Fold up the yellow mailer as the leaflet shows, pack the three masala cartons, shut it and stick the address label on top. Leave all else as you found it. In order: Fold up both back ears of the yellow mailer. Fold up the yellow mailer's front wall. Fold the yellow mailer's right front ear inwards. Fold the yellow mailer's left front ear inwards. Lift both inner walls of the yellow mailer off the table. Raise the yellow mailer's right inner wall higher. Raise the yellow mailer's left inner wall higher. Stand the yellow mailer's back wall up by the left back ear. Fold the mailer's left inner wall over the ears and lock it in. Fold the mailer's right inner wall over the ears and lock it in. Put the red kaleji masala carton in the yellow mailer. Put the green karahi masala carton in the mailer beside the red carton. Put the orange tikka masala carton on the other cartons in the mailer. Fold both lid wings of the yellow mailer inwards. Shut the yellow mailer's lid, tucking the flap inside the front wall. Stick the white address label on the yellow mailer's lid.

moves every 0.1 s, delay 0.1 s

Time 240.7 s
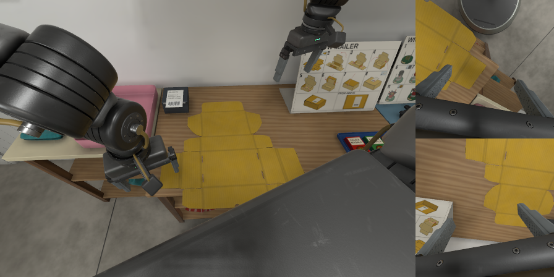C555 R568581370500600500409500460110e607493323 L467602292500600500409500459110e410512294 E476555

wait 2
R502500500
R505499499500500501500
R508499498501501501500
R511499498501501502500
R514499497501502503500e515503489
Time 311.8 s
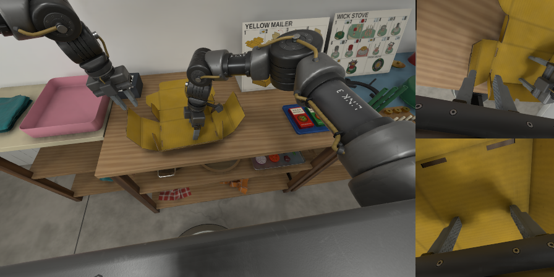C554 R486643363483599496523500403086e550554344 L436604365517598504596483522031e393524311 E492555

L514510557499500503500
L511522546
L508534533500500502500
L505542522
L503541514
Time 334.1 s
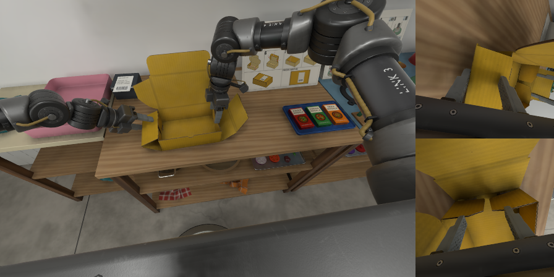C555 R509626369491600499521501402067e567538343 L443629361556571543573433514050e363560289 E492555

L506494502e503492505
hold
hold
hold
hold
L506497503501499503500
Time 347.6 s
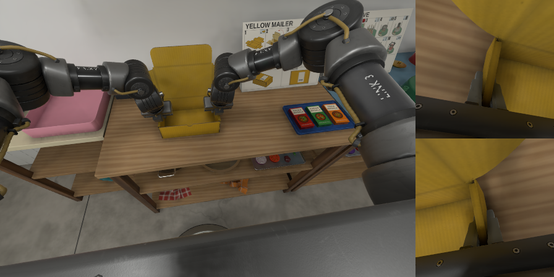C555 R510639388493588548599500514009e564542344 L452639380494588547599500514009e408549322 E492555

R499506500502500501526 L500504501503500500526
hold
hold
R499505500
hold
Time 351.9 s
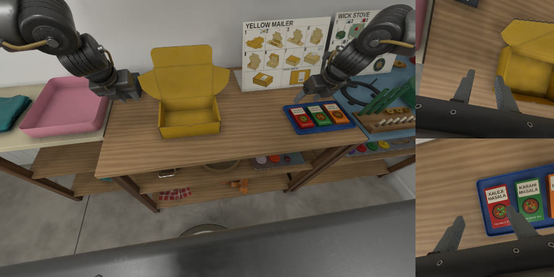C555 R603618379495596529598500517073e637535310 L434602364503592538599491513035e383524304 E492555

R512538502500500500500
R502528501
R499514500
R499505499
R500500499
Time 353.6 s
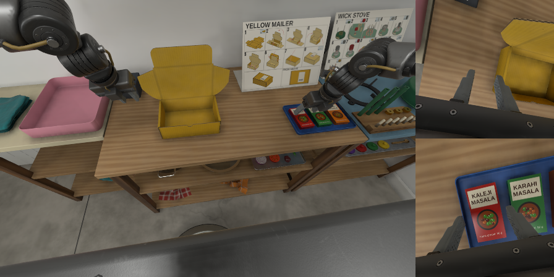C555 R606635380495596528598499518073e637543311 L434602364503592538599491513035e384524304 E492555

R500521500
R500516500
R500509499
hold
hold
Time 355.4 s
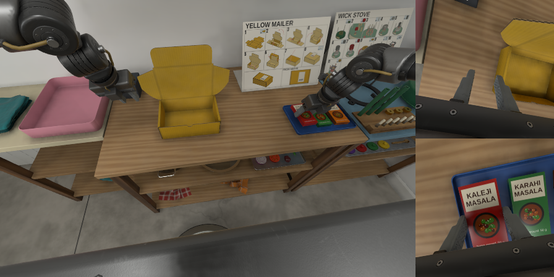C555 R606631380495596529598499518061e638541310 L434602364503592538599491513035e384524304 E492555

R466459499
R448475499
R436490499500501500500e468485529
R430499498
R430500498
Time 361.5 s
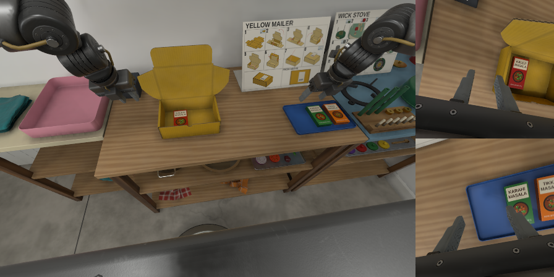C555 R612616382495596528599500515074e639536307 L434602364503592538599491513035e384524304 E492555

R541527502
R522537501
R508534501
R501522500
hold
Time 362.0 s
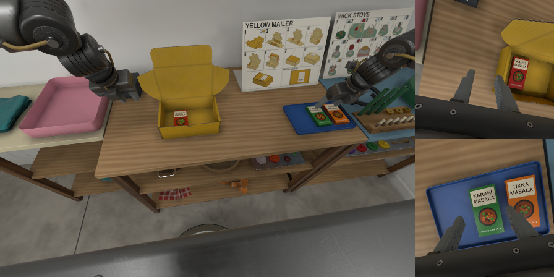C555 R627630383496596528599500515074e641543306 L434602364503592538599491513035e384524304 E492555

hold
hold
R499500500
hold
hold
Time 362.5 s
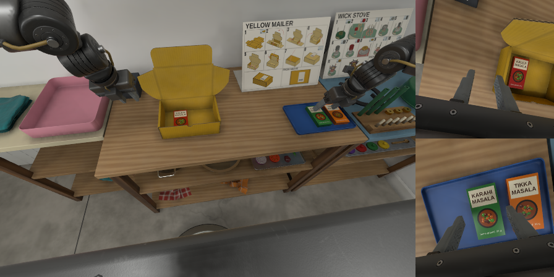C555 R627630383496596528599500515074e641543306 L434602364503592538599491513035e384524304 E492555

R500506500
R500513501501500500500
R500520501
R500522501
R500520500
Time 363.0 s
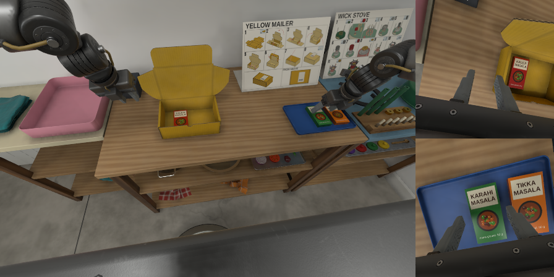C555 R627636383496596529599500515074e641546307 L435602364503592538599491513035e384524304 E492555

R500516500
R500509499
R500503500
hold
hold
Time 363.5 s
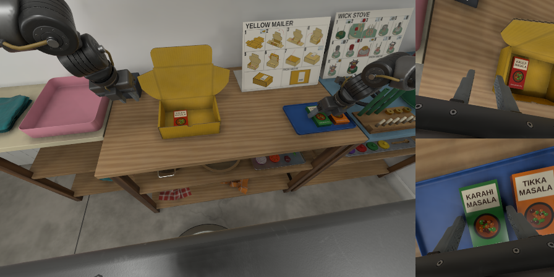C555 R627642383496596529599500515074e640548308 L434602364503592538599491513035e384524304 E492555

R500500500500500500483
hold
hold
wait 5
R500498499
R500490499500500500494
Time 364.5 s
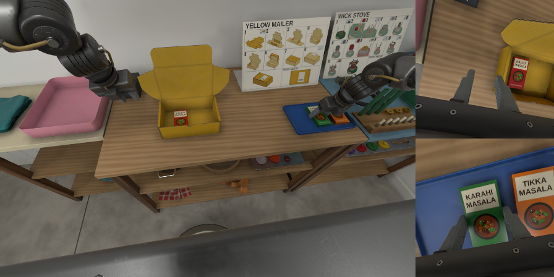C555 R627642383496596529599500515061e640548308 L434602364503592538599491513035e384524304 E492555

R500478500
R499462500
R496450499e502476494
R482450499
R466458499
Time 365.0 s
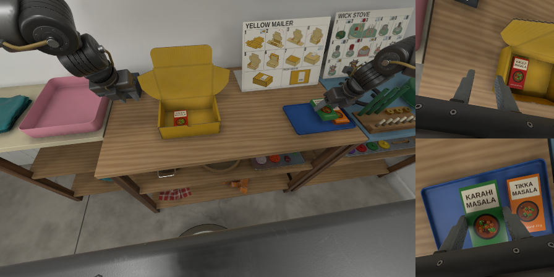C555 R626625383496595530599500515061e641540305 L434602364503592538599491513035e384524304 E492555

R448475499
R436491499
R430499498e475489526
R429500498500501500500e470489529
R430500497
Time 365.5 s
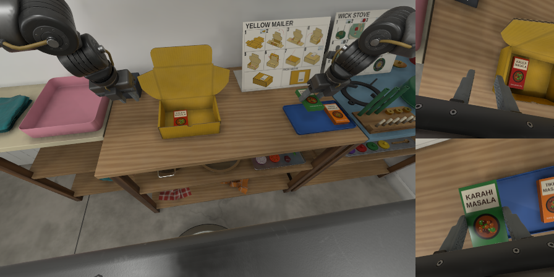C555 R597617382496596529599499514061e631533315 L434602364503592538599491513035e384524304 E492555

R430500497
R430500498
R430500498
R431500498e449493529
R430500497e444493527
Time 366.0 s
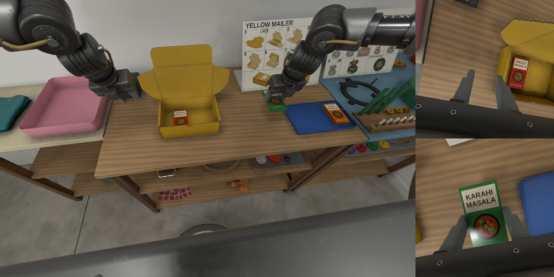C555 R561617381496595530599500513061e609531331 L434602364503592538599491513035e384524304 E492555

R429500497
R430500498
R430499499
R431500498
R430500497e434500508
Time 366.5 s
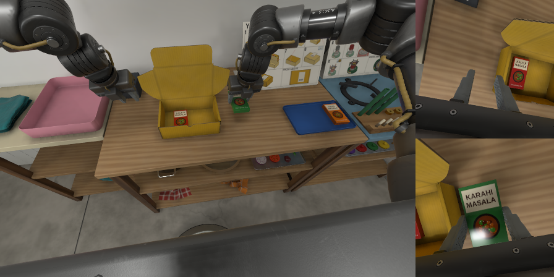C555 R525617380496596529599500513061e578531341 L435602364503592538599491513035e384524304 E492555

R431501497e434500503
R435505498
R444513498500501500500
R465527499
R487539500
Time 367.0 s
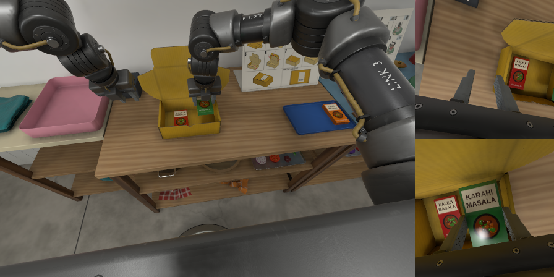C555 R493621379497596529599499513061e548536341 L435602364503592538599491513035e384524304 E492555

R500544500
R503542500
R501532500
R500522500
R500510500
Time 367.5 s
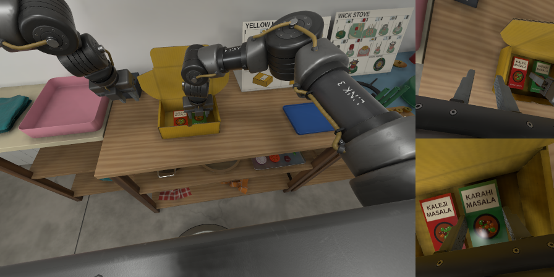C555 R492640379497596529599499513061e546548342 L434602364503592538599491513035e384524304 E492555

hold
R501501500
hold
hold
R501501500500500500512
hold
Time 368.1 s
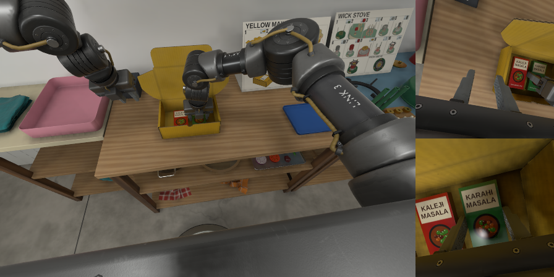C555 R492642379496596529599500513061e547549342 L435602364503592538599491513035e384524304 E492555

hold
hold
R500494500
R499485500
R500471500
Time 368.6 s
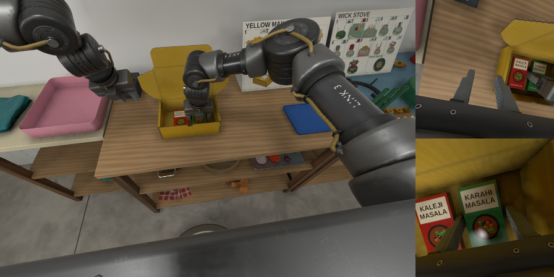C555 R492641379496596529599500513073e547548342 L435602364503592538599491513035e384524304 E492555

R500456499
R510450500e513463498
R526455501
R546469502
R560485503
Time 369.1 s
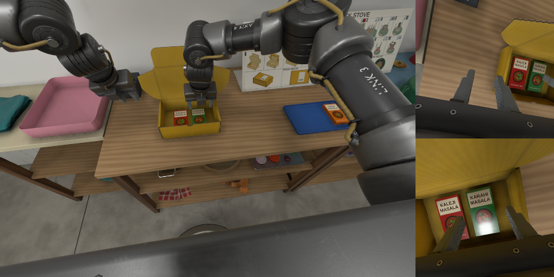C555 R499620379497595530599500513073e559532342 L435602365504592538599491513035e384524304 E492555

R568496503
R571499503
R570499503e565495489
R569499502
R569498503
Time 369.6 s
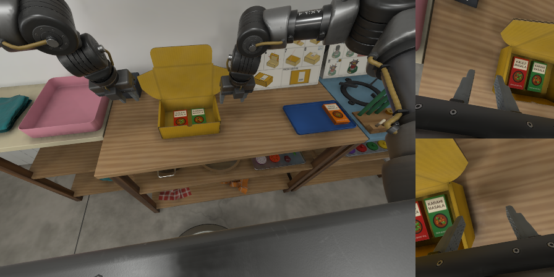C555 R533618381496595529599500513073e591530338 L434602364503592538599491513035e384524304 E492555

R571498503
R570499503
R570499503
R569498503e547503471
R569498503e542501470
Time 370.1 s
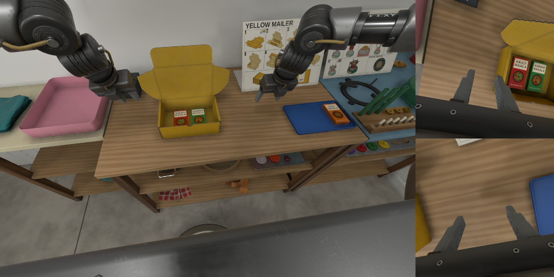C555 R568617382496596529599500513073e619532325 L434602364503592538599491513035e384524304 E492555

R569498503
R570499503
R571499503
R570498503500501499500
R570498503
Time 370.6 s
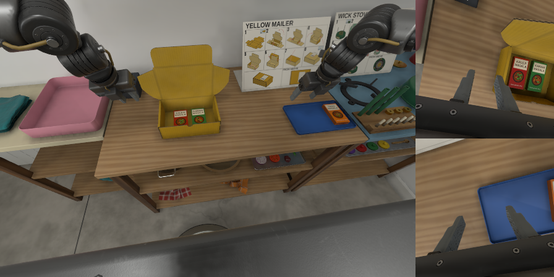C555 R608616384496596529599500512073e636535311 L434602364503592538599491513035e384524304 E492555

R569498503e516503481
R569499503e511501486
R568499503e507505492
R559510503e504512497
R540528502e502519501
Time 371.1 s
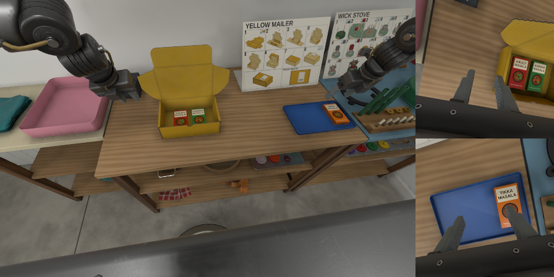C555 R639616386497596529599500512073e641539305 L434602364503592538599491513035e384524304 E492555

R522537502e500521504
R508534501e499516504
R501521501
R499509499
R499501500
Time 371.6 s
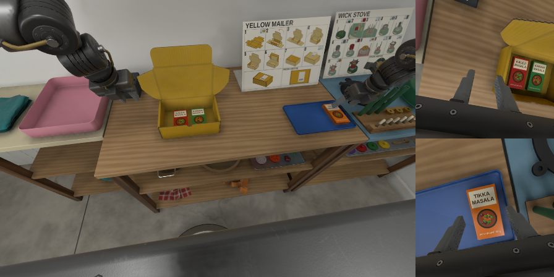C555 R647630386497596529599499512073e640545307 L434602364503592538599491513035e384524304 E492555

hold
hold
R500507500
R500513500500501501500
R500519499
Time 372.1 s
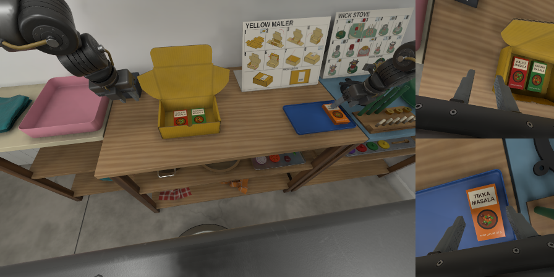C555 R647632386497596529599499512073e640547308 L435602364503592538599491513035e384524304 E492555

R500521500
R500520500
R500516500
R500509499
R500503500
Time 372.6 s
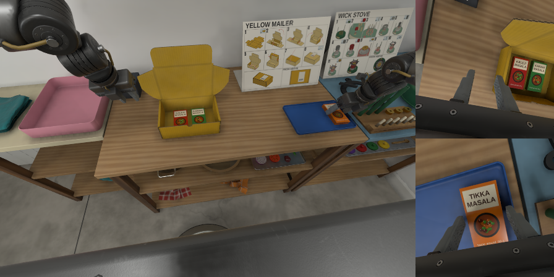C555 R647641386497596529599500511073e639551309 L434602364503592538599491513035e384524304 E492555

hold
hold
R500500499500500500484
hold
hold
hold
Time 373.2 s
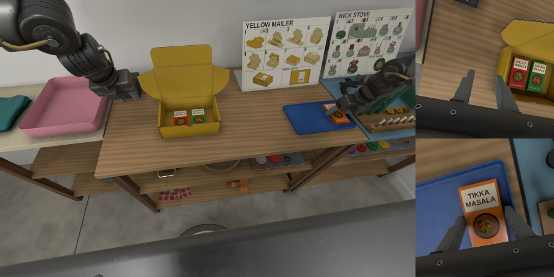C555 R647641386497596529599500511061e640551309 L434602364503592538599491513035e384524304 E492555

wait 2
R500498500500500500494
R500489500
R500477500
R499459500
R495448499
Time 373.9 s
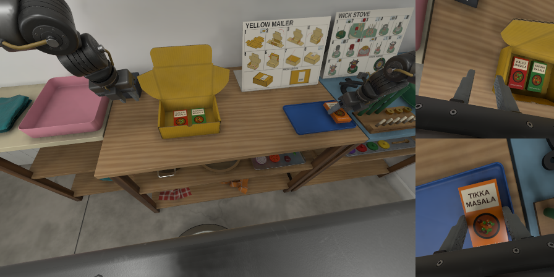C555 R647636386497596529599500511061e641547307 L434602364503592538599491513035e384524304 E492555

R479449499
R459460498
R442477498e497485501
R432491497500499500500e494490506
R426499496e489494513
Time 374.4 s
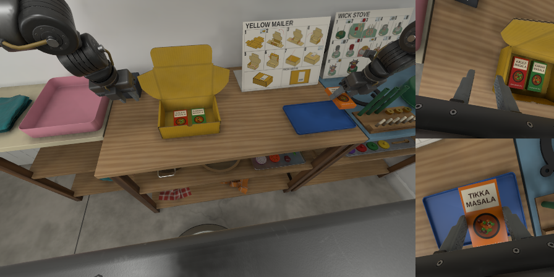C555 R630617385497596529599500511061e641538306 L434602364503592538599491513035e384524304 E492555

R425499496e484496519
R426500496e479494523
R427500496e474494527
R427500496e469492529
R427499497
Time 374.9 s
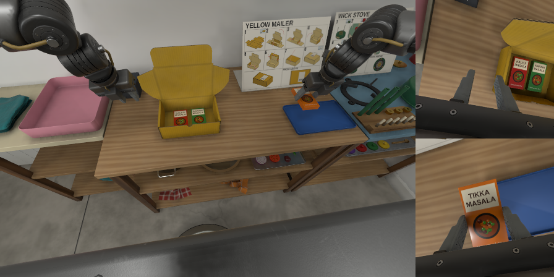C555 R592617383497595530599500512061e629535318 L434602364503592538599491513035e384524304 E492555

R427499496
R426499496
R426500496
R427499496e445494528
R428500496e441494525
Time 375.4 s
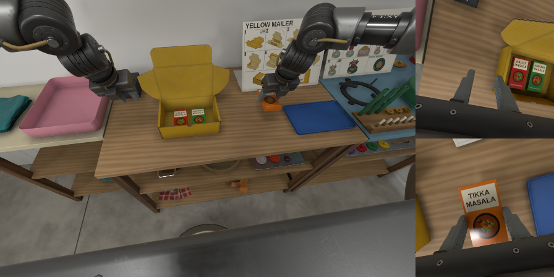C555 R555616381497595529599500512061e605533334 L434602364503592538599491513035e384524304 E492555

R427499497500499501500e440496521
R427499496e436500518
R427499496e435499513
R427499496
R427499496
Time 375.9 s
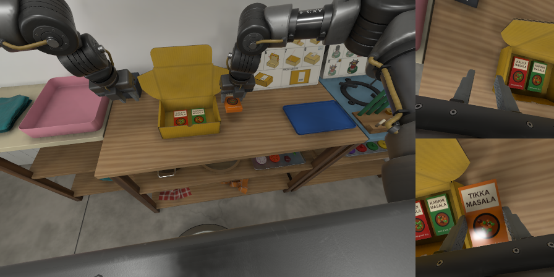C555 R518616380496596529599500512061e572532342 L434602364503592538599491513035e384524304 E492555

R427499496
R431502496
R445514497
R462528498
R482539500
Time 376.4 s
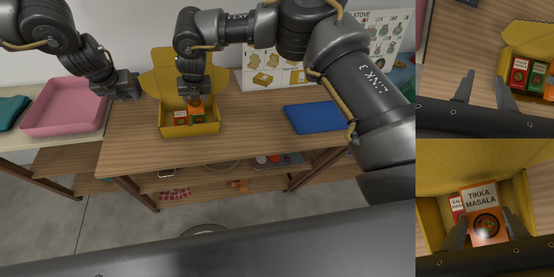C555 R485620378496596529599500512061e542537340 L435602364503592538599491513035e384524304 E492555

R495543501
R501535501
R502524500
R501511499
hold
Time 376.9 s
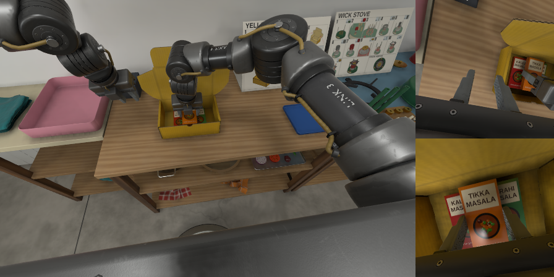C555 R482636378496596529599501512061e538548340 L435602364503592538599491513035e384524304 E492555

R501500500
hold
hold
hold
hold
R500500499
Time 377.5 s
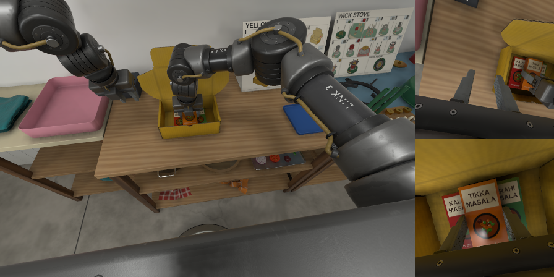C555 R482637378496595529599501512061e539548340 L435602364503592538599491513035e384524304 E492555

hold
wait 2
R500499500500500500512 L500497501500506501500
R500498500 L500494503500513501500
R500490500 L499490506501521501500
R500479499 L499488507501526501500
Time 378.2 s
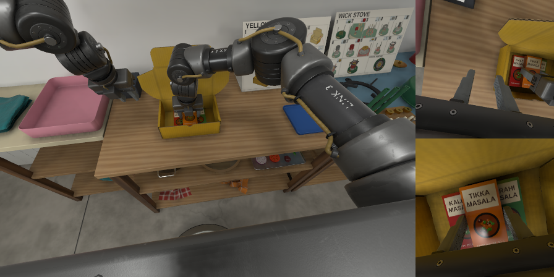C555 R482636378496595529599501512073e539547340 L435600365507592538600492501035e382524303 E492555

R502462500500499500500e504471499 L499486507501530501500e491495491
R505451501500495500500 L499486507501531502500e494493493
R516450504501486500500 L498486507502531502500e496493494
R527457506501476501500 L499487507502531502500
R534466508501470501500 L500487507501531501500
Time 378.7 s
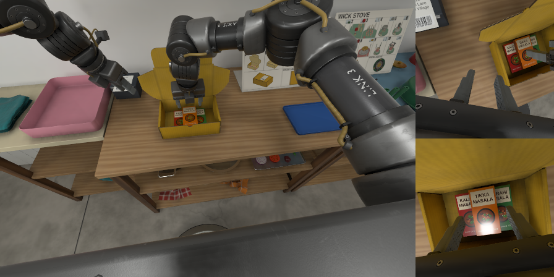C555 R486616379492595530597500526073e551531341 L434594369523592532587495450035e380521300 E492555

R537472509501468501500 L500486507501531501500
R537475509501467501500 L499487507501530502500
R536474508501467502500 L497487507502531502500
R535473507501467502500 L498486506502531502500
R537474507501467501500 L498487509501530502500
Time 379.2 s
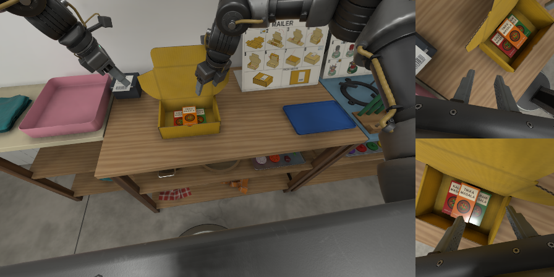C555 R504602383474594522568501574073e577523339 L433587373534592518548499412035e386516302 E492555

R537474508501467501500 L499493521501524501500
R537475508501468502500 L500499533501518501500
R537475508501468502500 L501503534500510501500
R536476509501468501500 L502503527
R526481519501472501500 L501502513
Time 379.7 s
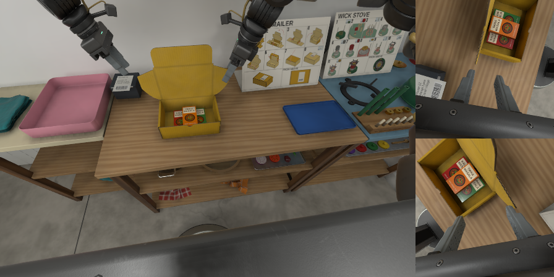C555 R523588386463593506517500599073e589516333 L433585385537593506517500401035e407517314 E492555

R514488530501478501500 L499501504
R501496531501488500500
R495502526501495499500
R496504515
hold
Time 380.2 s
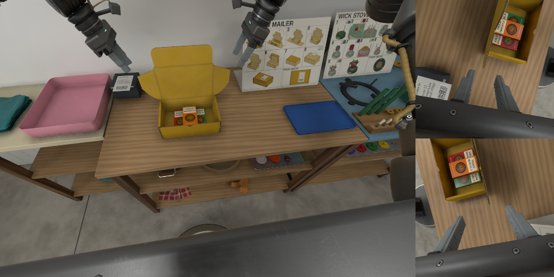C555 R528585399462593497490499599073e573516337 L433586387537593507518500402035e410518314 E492555

R501500500 L501499499501500500500
L500499499
hold
hold
hold
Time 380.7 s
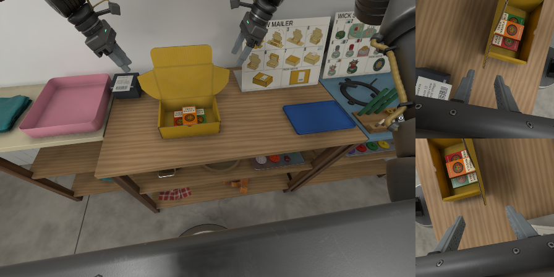C555 R527585400463593497490499600073e572516337 L433585387537593508518501402035e408517314 E492555

R498506500500500500463 L503506500499500500500
R495512499500501500500 L506512500
R491521499499501500500 L509521501
R489526500 L510526502499499500500
R488529499 L511528502
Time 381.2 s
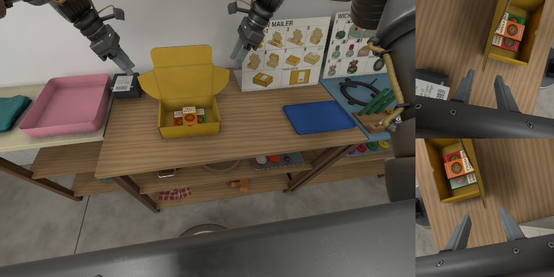C555 R525591400463593497491500600036e572521339 L435591388537593507518500402035e409522316 E492555

R490526499 L511526502
R492521498 L509520501
R493516499 L507515501
R496509499 L504509501
hold
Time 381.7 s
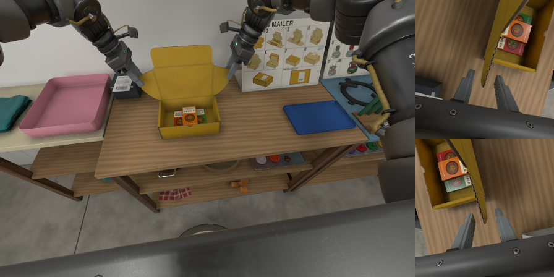C555 R520602399463593497491500600036e571527341 L440602388537593506518499402035e409528318 E492555

hold
L500499499
hold
hold
R500500500500500500471 L500500500500500500465
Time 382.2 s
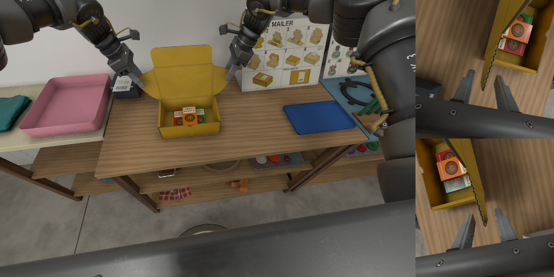C555 R520603399463593497491500600036e571527341 L440603388537593506518499402035e409528318 E492555

hold
hold
hold
hold
hold
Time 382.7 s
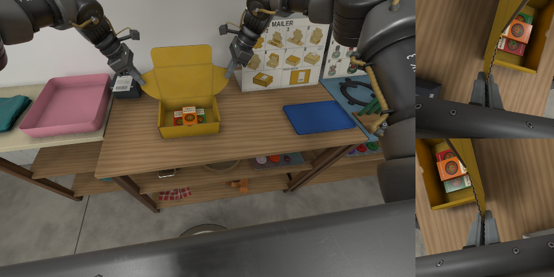C555 R520603399463593497491500600004e571527341 L440603388537593506518499402002e409528318 E492555

R500500498500504500497 L500500498500497500500
R500500495501511500500 L501500495501490500500
R500501491502519500500 L502500490501482500500
R499500487502525501500 L504500487502475500500
R497501484502531502500 L507501485502469499500
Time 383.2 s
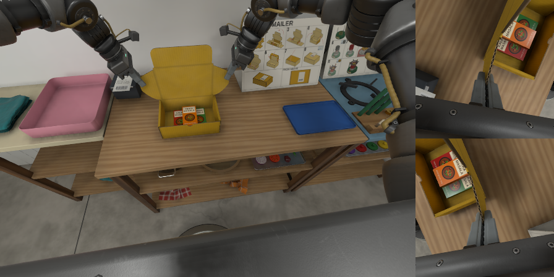C555 R520603396463593507515498599002e582527340 L441603385533593516540502408002e398528314 E492555

R495501483502535502500 L509501484503465498500
R493502482503537503500e519503496 L512501484504463498500
R490502482504539503500e507500498 L514502485504462497500
R488503482504539504500e493500502 L516503486505462497500
R486504483505540505500e480499505 L518504487506461496500
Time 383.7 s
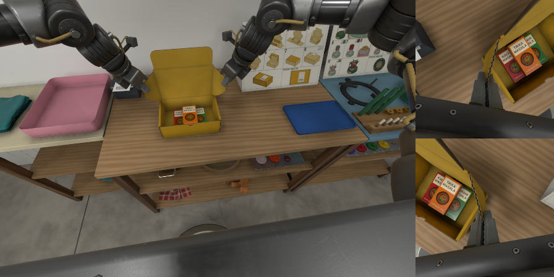C555 R516604387473590535572495569002e590528338 L447604378516590541588506452002e390530310 E492555

R486505486505538505500 L518505490507462496500
R486505488505535506500 L518505492507465495500
R487504491505531506500 L516505494506470495500e536492514
R488504493504526505500e459490502 L514504496505475496500e538483510
R491504494506517505500e469489499 L510505496507482497500e532481506
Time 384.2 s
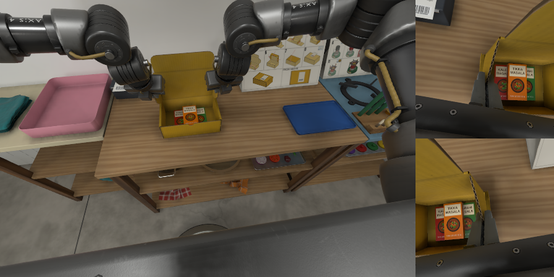C555 R509606381492583555599501513002e572527340 L455606373493583555599500513002e405527316 E492555

R496507493509507505500e486496500 L505507494510491499500e521488503
R499510491513499506500 L502510491514498501500
R500513489516496507500 L502513490517500502500
R500514489517496507500 L502515490518500502500e528506509
R500514490517496507500 L502515491517500502500e540502509
